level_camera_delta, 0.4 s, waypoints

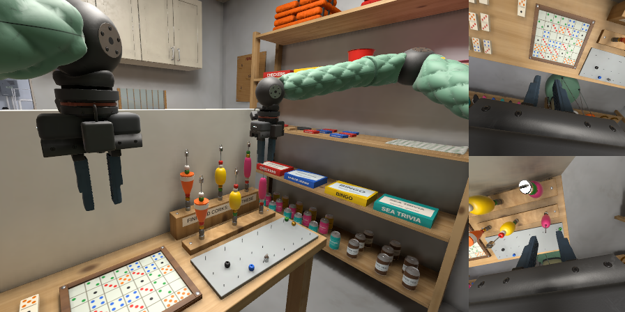R 108 183 698, 0 100 0, 77 0 64, 35. L -189 144 299, 0 100 0, 77 0 63, 24. Camera 401, 1 25 97, 100 -3 0

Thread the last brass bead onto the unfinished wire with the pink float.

R552513470500500500494 L500500501500500500500
